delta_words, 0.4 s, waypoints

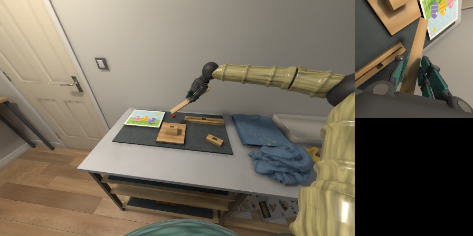R 93 373 724, -34 87 37, -49 -50 71, 29. Base. Camera 1409, 0 60 80, 100 0 0

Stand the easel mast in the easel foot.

R left 55 up 44 near 46 tipaway 11 ccw 15 tipright 18 close 29
